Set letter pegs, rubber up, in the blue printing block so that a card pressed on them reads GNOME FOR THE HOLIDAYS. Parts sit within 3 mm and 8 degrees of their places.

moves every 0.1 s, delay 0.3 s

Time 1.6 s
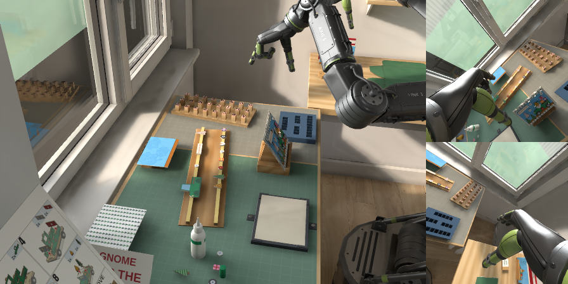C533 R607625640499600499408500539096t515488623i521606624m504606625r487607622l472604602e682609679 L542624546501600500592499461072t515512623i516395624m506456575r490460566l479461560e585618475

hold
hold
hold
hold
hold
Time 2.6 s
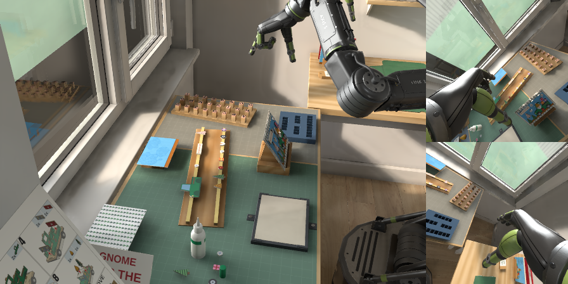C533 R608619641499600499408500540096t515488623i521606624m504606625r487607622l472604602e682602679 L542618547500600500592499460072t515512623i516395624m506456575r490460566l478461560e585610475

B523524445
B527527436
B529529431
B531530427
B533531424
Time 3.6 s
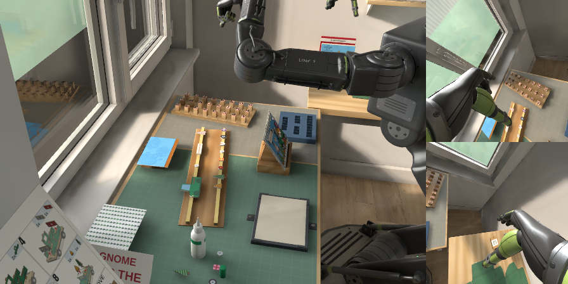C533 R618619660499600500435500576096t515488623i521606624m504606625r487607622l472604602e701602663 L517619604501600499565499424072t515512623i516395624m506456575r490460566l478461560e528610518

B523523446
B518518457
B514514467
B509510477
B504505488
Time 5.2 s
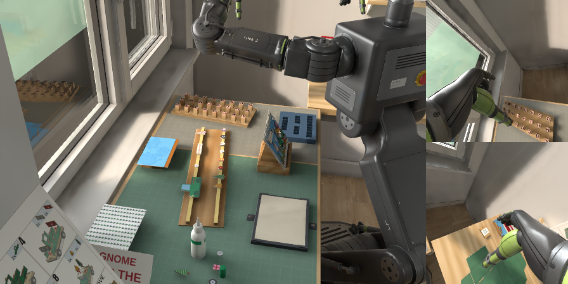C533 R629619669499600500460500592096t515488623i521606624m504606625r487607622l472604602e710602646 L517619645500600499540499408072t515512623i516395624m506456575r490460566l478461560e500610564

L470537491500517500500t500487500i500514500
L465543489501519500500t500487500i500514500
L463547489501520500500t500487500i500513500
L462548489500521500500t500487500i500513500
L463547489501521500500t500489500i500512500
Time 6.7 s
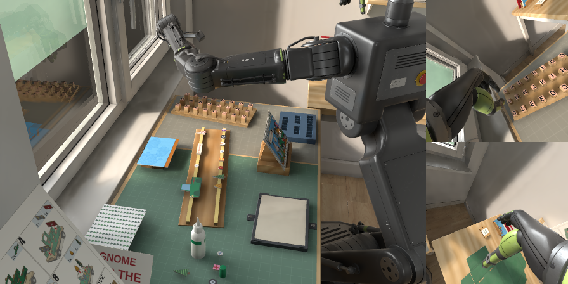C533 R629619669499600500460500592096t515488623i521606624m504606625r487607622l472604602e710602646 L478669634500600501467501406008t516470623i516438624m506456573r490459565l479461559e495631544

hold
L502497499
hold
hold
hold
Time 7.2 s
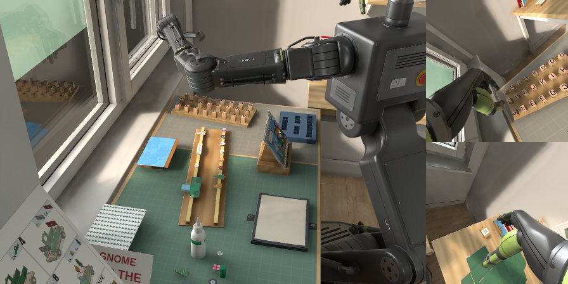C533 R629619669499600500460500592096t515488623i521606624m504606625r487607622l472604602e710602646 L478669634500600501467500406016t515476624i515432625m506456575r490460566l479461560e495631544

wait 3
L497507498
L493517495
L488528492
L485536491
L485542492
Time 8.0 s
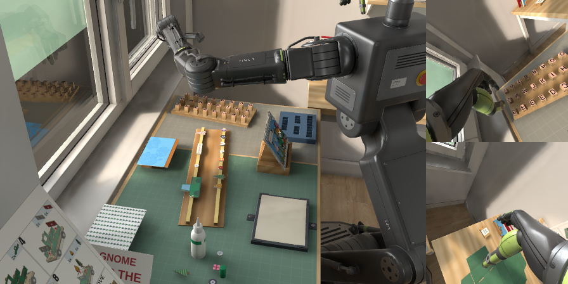C533 R629619669499600500460500592096t515488623i521606624m504606625r487607622l472604602e710602646 L477671633500600501467500406016t515476624i515432625m506456575r490460566l479461560e495631543

L488542492
L493534495
L498523498
L501511499
hold
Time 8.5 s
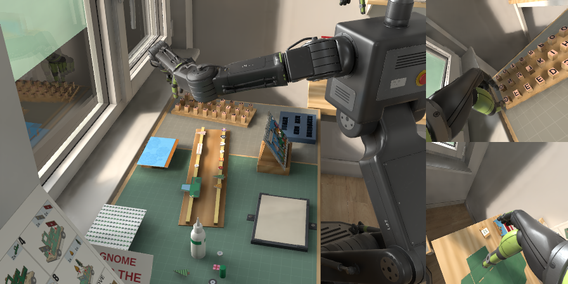C533 R629619669499600500460500592096t515488623i521606624m504606625r487607622l472604602e710602646 L469692629500600500467500406016t515476624i515432625m506456575r490460566l479461560e497638544

hold
hold
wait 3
L500501500
L499504500
L500508500
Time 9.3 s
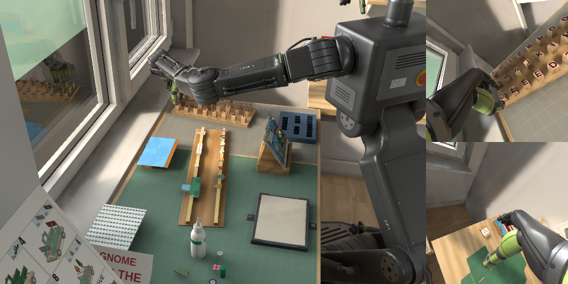C533 R629619669499600500460500592096t515488623i521606624m504606625r487607622l472604602e710602646 L469697629500600501467500406016t515476624i515432625m506456575r490460566l479461560e498641544

L501510500t501493500i500504500
L501509500
L501505500t500494500i500504500
L501502499500499500500t500495500i500504500
Lt500496500i500504500
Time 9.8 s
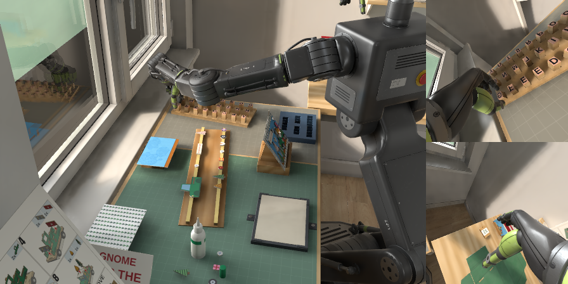C533 R629619669499600500460500592096t515488623i521606624m504606625r487607622l472604602e710602646 L469700629500600501467500406015t515475625i515432625m506456575r490460566l479461560e499642546

Lt500495500i500504500
Lt500498499i500502499
Lt500494498i501506498m500500498r500500499l500500499
Lt501490497i502510497m500500497r500500497l500500497
L501497500t501489496i502511497l501500497
L501488500t501488496m500500497r500500497
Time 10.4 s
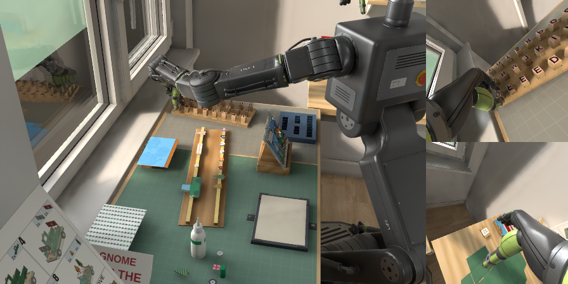C533 R629619669499600500460500592096t515488623i521606624m504606625r487607622l472604602e710602646 L469702629500600501468500405005t515467625i515437626m506456575r490460566l479461560e499643546

L502478499m500500497r500500497l501499498
L506469500500498500500t501489497m500500497l501500498e493485492
L514465502500494500500m500500497r500500497l500500498
L529470503500487500500m500500497r500500497l500500498
L543478505500481500500
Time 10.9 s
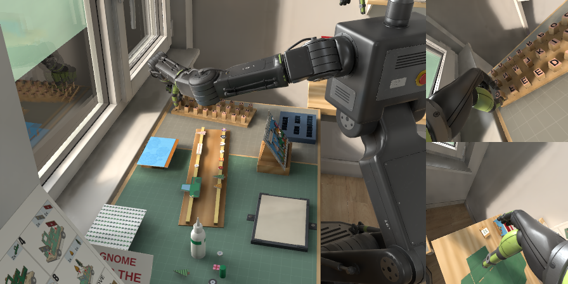C533 R629619669499600500460500592096t515488623i521606624m504606625r487607622l472604602e710602646 L469698629500600500468500405004t515466624i516438625m506456570r490460562l479460556e498641545

L551483504500477499500m500500497r500499497l500499498
L554487503500476499500
L556490501500475499500e501504496
L556491499500474499500m500499497r499499499l500499499
L559492497500472499500
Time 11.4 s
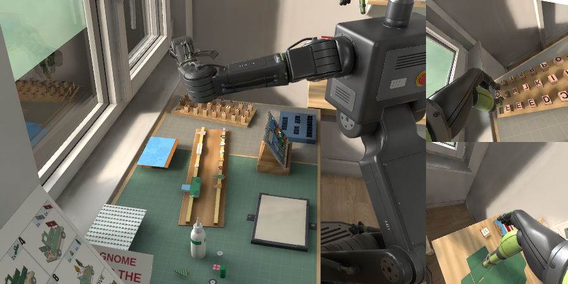C533 R629619669499600500460500592096t515488623i521606624m504606625r487607622l472604602e710602646 L485684631499600500494500400004t515466624i516438625m506456566r490460558l479460553e495634534

L559493495501471499500
L560494491501471499500r500499499
L559496488500471500500e513521546
L553497486499473500500e517519550
L540497488499479500500
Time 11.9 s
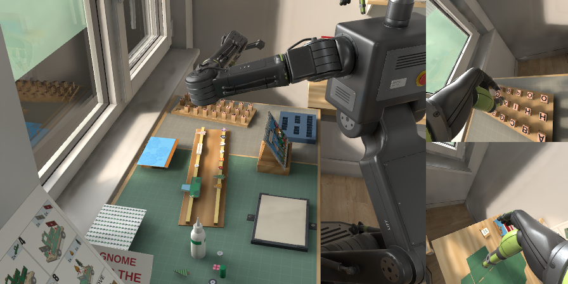C533 R629619669499600500460500592096t515488623i521606624m504606625r487607622l472604602e710602646 L517680630500600500543500410005t515466624i516438625m507455563r490458557l478459552e497639538

L530499489499485500500e515510532
L528501490499487499500e510495532
L529501490499487499500e504468538
L530501487499485500500e505446546
L530502484499483500500e515443549
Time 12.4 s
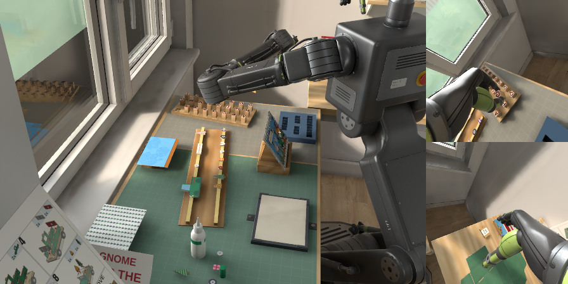C533 R629619669499600500460500592096t515488623i521606624m504606625r487607622l472604602e710602646 L541679624500600501577501436005t515466624i516438625m507455562r490458556l478459551e504648559

L532503483499482500500e523452548
L534510481499481500500e533470546
L536519478499480500500e541489543
L527523483500486499500e531497529
L512523492500493499500e519499515
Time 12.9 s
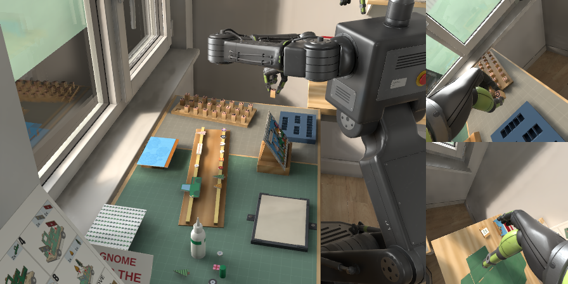C533 R629619669499600500460500592096t515488623i521606624m504606625r487607622l472604602e710602646 L558681617500600501592501461005t515466624i516438625m507455562r490458556l478458551e511625583

L502515497e506499505
Le501499501
hold
hold
hold
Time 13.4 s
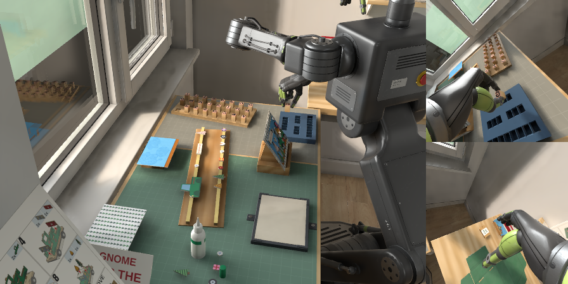C533 R629619669499600500460500592096t515488623i521606624m504606625r487607622l472604602e710602646 L569691611499600500598501481005t515466624i516438625m507455562r490458556l478458551e525622597

hold
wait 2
Lt502489497r500499500
L499500499
hold
hold
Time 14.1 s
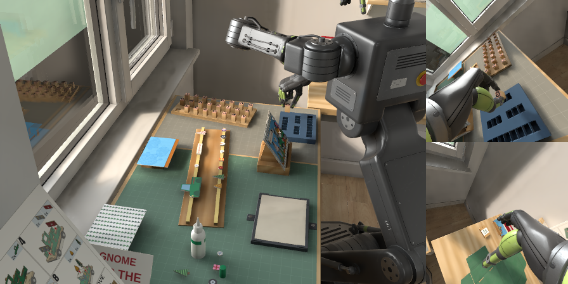C533 R629619669499600500460500592096t515488623i521606624m504606625r487607622l472604602e710602646 L569691611500600500598500481005t515466624i516438625m507455562r490458556l478458551e525621597

hold
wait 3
L499502500499499500500
L498505502499498501500e503496503
L498512502e506495505
L499517500e505501504
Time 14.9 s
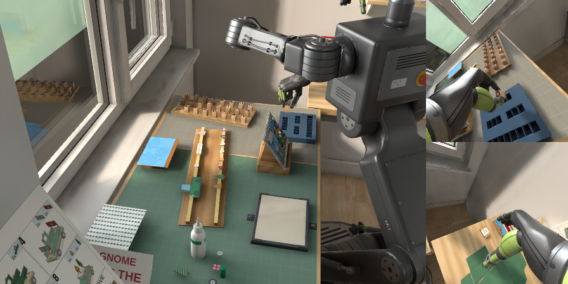C533 R629619669499600500460500592096t515488623i521606624m504606625r487607622l472604602e710602646 L569692611500600500598500481005t516466624i516438625m507455562r490457556l478458551e524622597

L500516499e503507502
L500511499e501505501
L500508499
L500507499
L500504499
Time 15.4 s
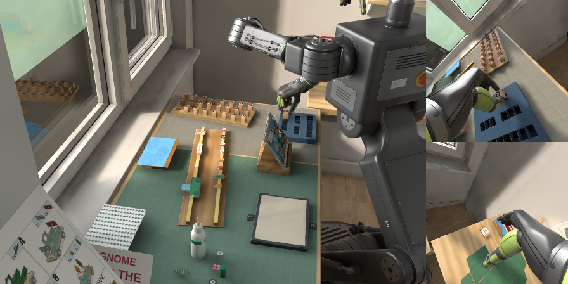C533 R629619669499600500460500592096t515488623i521606624m504606625r487607622l472604602e710602646 L569699612499600499598501483005t516466624i516438625m507455562r490457556l478458551e527622598

hold
hold
L499500499t501492498i501508498
Lt500497499i500503499
L499499498t500501500i500499500
L499495499t500503500i500497500
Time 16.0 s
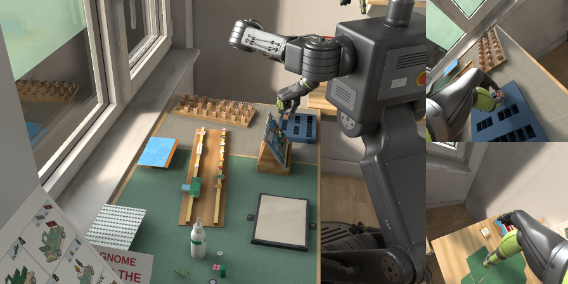C533 R629619669499600500460500592096t515488623i521606624m504606625r487607622l472604602e710602646 L569702612499600499598501483005t516466624i516438625m507455562r490457556l478458551e528624599

L499486499t500505500i500495500
L497477500500502500500t500504500
L487472506500508500500t500504500i500498500m500501503r500501502l500501501
L474472512500515500500t500503500m500501506r500500504l500501504
L461477518500523500500r500501504l500501503
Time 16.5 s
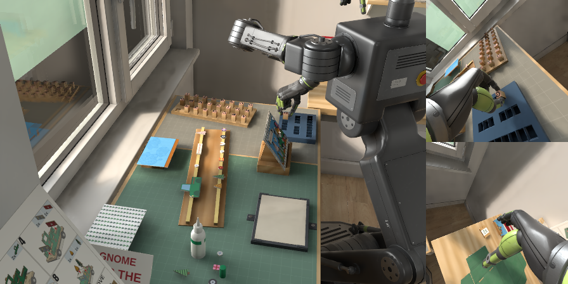C533 R629619669499600500460500592096t515488623i521606624m504606625r487607622l472604602e710602646 L568699612499600499598501483009t516469624i516435625m507455562r490457556l478458551e527622598

L453485520500528500500i499500500m500500506r500503504l501502504e459469453
L449489521500530500500m500500502r500503504l501501504e460475444
L449492520500531500500i499499500m500500502r500501504l501501504
L448494518500531500500m500500502r500499503e464503430
L447495516500530500500r500500502l500500502e471516431
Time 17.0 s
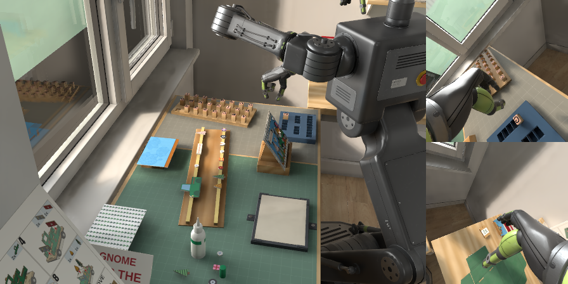C533 R629619669499600500460500592096t515488623i521606624m504606625r487607622l472604602e710602646 L553687619499600499588501452014t515474624i516433625m507456569r490458560l478460555e511607583

L445497515500531500500m500500502r500500502
L447498514500530500500t500501500m500500502
L454499511501526500500
L459499508501523500500m500500502e499493486
L463500506500521500500
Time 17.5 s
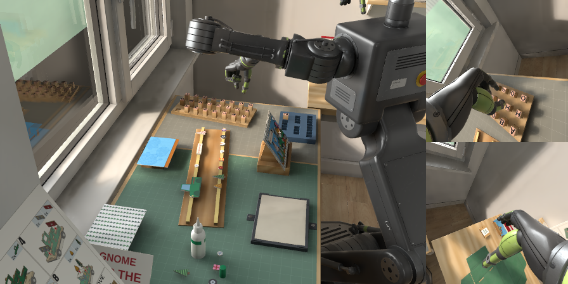C533 R629619669499600500460500592096t515488623i521606624m504606625r487607622l472604602e710602646 L524684629499600499547499412015t515474624i515432625m507456572r490460565l479461559e495607549

L466500507501519501500e500500499
L469502505501517501500e499511501
L469502504500517500500e498519501
L469505504500518500500e498525505
Re501498499 L466513504500520500500e500530512
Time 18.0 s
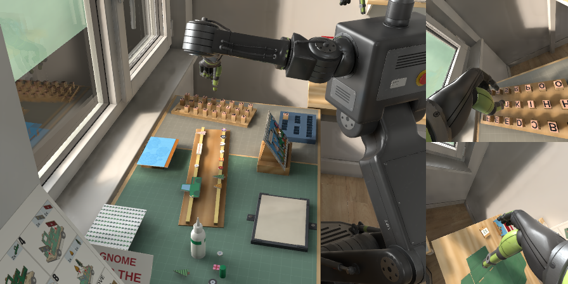C533 R629619669499600500460500592096t515488623i521606624m504606625r487607622l472604602e710602646 L502685634500600500506500400016t515475624i515432625m507456574r490460566l479461560e494606541

L467519503500519500500e503533519
L479521501501513500500
L492519500501506501500
L499512499
hold
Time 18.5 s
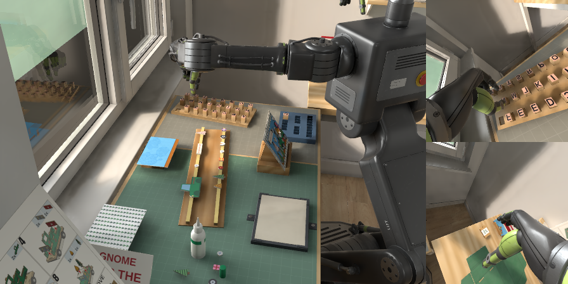C533 R629620669499600500460500592096t515488623i521606624m504606625r487607622l472604602e711601646 L483691636500600499473499404016t515475624i515432625m507456574r490460566l479461560e494620546

hold
hold
hold
hold
L501498500
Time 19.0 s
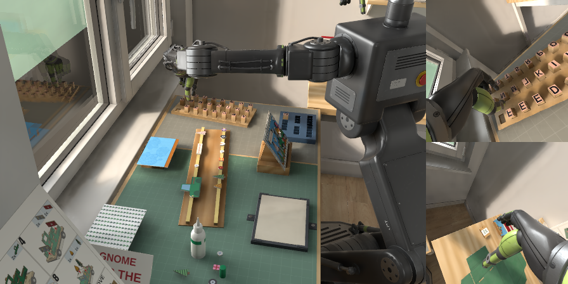C533 R629619669499600500460500592096t515488623i521606624m504606625r487607622l472604602e710601646 L481696636500600500468500405016t515475624i515432625m507456574r490460566l479461560e495624549

L502498501
hold
hold
L501498499
hold
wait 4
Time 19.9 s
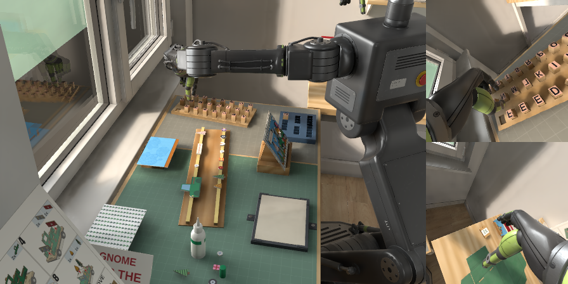C533 R629619669499600500460500592096t515488623i521606624m504606625r487607622l472604602e710601646 L481696637500600500468500405016t515475624i515432625m507456574r490460566l479461560e495624549

L501502500
L501505500
L501509500
L501512499t500495500i500505500
L501511499
L501507499t500495500i501505500
Lt500496500i501505500
Lt500496500i501505500
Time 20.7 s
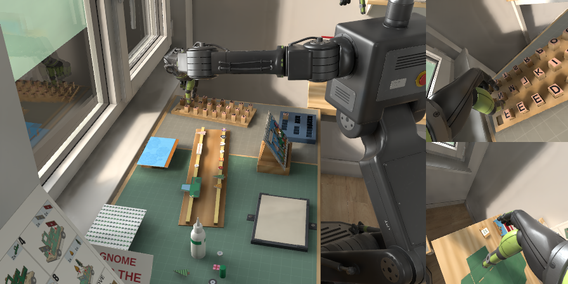C533 R629619669499600500460500592096t515488623i521606624m504606625r487607622l472604602e710601646 L481700637500600500468500405015t515474624i515432625m507456574r490460566l479461560e495626550

Lt499496500i500505500
Lt500497499i500503499
Lt501493498i501507498m500500498r500500498l500500498
Lt502489496i502511496m500500497r500500497l501500497
L501497500t501489496
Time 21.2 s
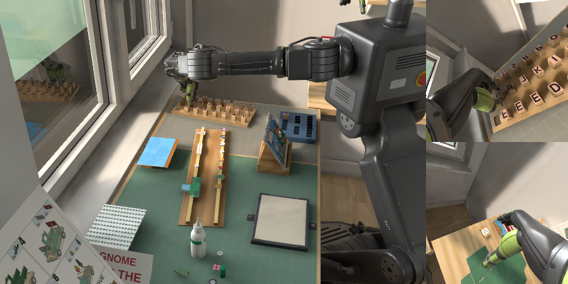C533 R629619669499600500460500592096t515488623i521606624m504606625r487607622l472604602e710601646 L481702637500600500468500405006t515469625i516438626m507456574r490460566l479461560e496627550

L501489500t501488497i502512496m500500497r500500497l501499497
L502479499500501500500m500500497r500500497
L506470497500503500500m500500497l501500498
L513465494500506500500m500500497r500500497l500500498e497482489
Re500502501 L529469489500513500500
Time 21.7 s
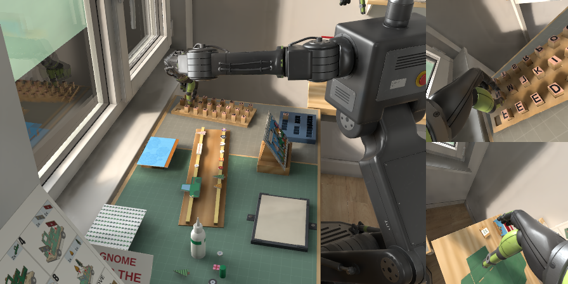C533 R629619669499600500460500592096t515488623i521606624m504606625r487607622l472604602e710601646 L481701637500600500468500405005t515468624i516440625m507456571r490460563l479461557e496626550

L544477484500520500500m500500497r500499497l500500498
L553484481499525500500
L556486481500527500500t501488496m500500497r500499498l500499498
L557490480500527499500e499495497
L558492480499527499500
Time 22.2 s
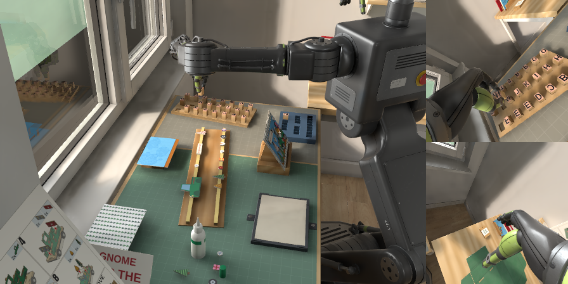C533 R629619669499600500460500592096t515488623i521606624m504606625r487607622l472604602e710602646 L493686633499600500450500413005t515468625i516440625m507456567r490460559l479460554e494619543

L558493480499527500500m500499498r499499499l500499499
L558495480500527500500
L557497480500527499500
L558498479499527499500
L558500479499527500500e504500525
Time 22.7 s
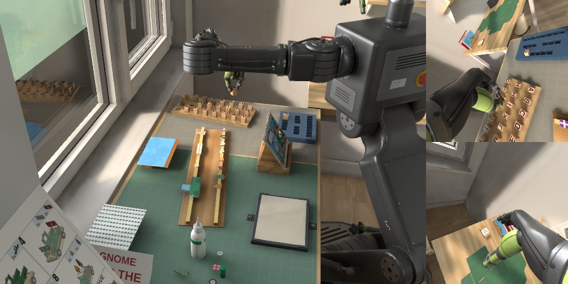C533 R629619669499600500460500592096t515488623i521606624m504606625r487607622l472604602e710602646 L524681622499600500414499449005t515467624i516440625m507456564r490459557l478459552e494617541

L557504480500527500500e506500530
L552511482500525499500e509504534
L544519484499521499500
L527522490500512499500
L510521495500504500500
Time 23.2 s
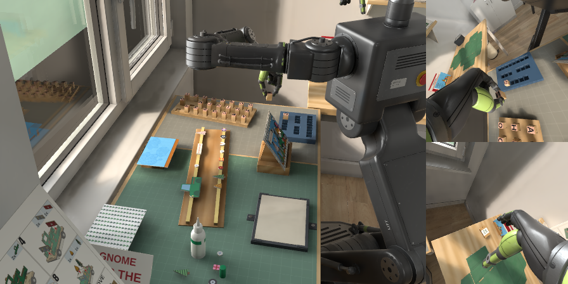C533 R629619669499600500460500592096t515488623i521606624m504606625r487607622l472604602e710601646 L555681612499600501400499498005t515467624i516440625m507455562r490458556l478458551e495618552

L501512498500501500500
L500504499
hold
hold
hold
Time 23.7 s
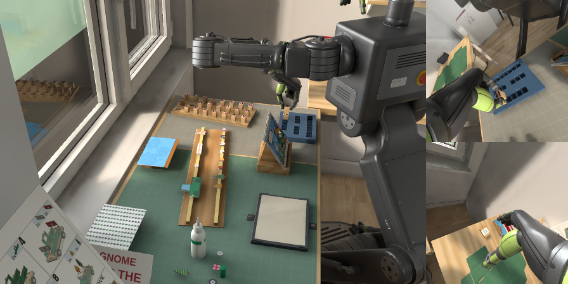C533 R629619669499600500460500592096t515488623i521606624m504606625r487607622l472604602e710601646 L568691607499600500402499519005t515467624i516440625m507455562r490458556l478458551e499623561

hold
hold
R500499499
hold
L499499499
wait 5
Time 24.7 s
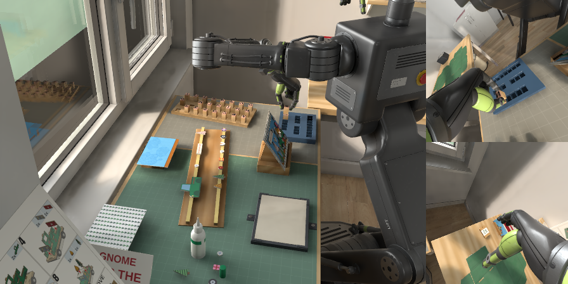C533 R629619669499600500460500592096t515488623i521606624m504606625r487607622l472604602e710601646 L568691607500600500402500518005t515467624i516440625m507455562r490458556l478458551e498623561

hold
L501502499501499499500
L501506499501498499500
L501512498
L500517499
L500516500
L500512499e501502503
L500508499e501501503
L501506499
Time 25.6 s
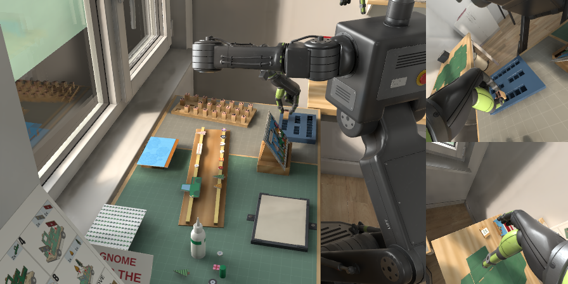C533 R629619669499600500460500592096t515488623i521606624m504606625r487607622l472604602e710601646 L568697607501600501401500517005t515467624i516440625m507455562r490458556l478458551e499626561

L501503499
L500501499
Lt502488497r500499499
hold
hold
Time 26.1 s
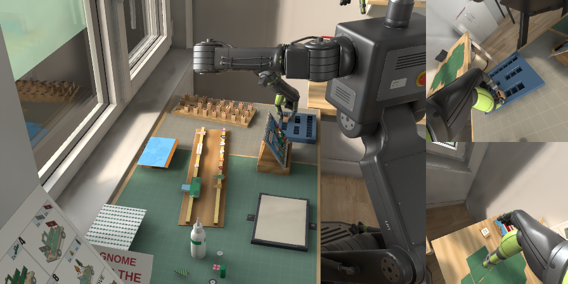C533 R629619669499600500460500592096t515488623i521606624m504606625r487607622l472604602e710602646 L568701607500600501401500517005t515467624i516440625m507455562r490458556l478458551e499627562

L500500499t501494498i501506498
Lt499500500i500500501r500501500
L500498499t500502500i500498500
L500495499t500504500i500496500
L500485500500499500500t500505500i500495499m500500502r500501502l500501501
